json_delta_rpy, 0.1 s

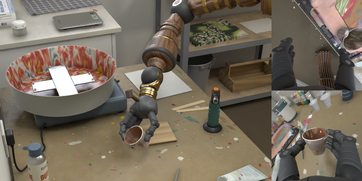R 560 -513 96, 87 17 -46, -5 -91 -42, 53, tips 0 -37 145, 23 35 147, 0 33 147, -23 32 146. L 699 236 176, 0 0 -100, 0 -100 0, 126, tips 0 76 145, 23 -74 147, 0 -74 147, -23 -74 147. Camera 1559 -46 924, -78 -37 -51, -42 91 -1

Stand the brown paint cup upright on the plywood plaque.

{"right": {"position": {"x": -9.8, "y": 4.6, "z": -0.5}, "rotation": {"roll": -1.0, "pitch": -2.0, "yaw": -0.5}, "grip": 0.30}, "left": {"position": {"x": -0.9, "y": 0.5, "z": 0.1}}}
